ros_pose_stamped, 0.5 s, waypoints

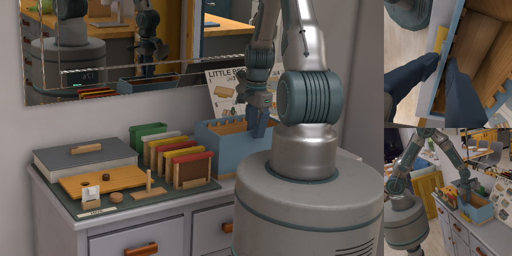R 465 -177 131, 0 1 -100, 100 0 0, 19. Base. Camera -911 869 748, 81 -48 -33, -50 -86 3
pose: {position: {x: 0.4647, y: -0.1775, z: 0.1309}, orientation: {x: -0.707, y: -0.707, z: -0.004, w: 0.002}}
gripper: {position: 0.0186}
base: {forward: 0.0000, left: 0.0000, turn_left: 0.000}

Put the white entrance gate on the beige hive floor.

pose: {position: {x: 0.4577, y: -0.0890, z: 0.1789}, orientation: {x: -0.614, y: -0.789, z: -0.002, w: -0.004}}
base: {forward: 0.0001, left: 0.0002, turn_left: 0.000}
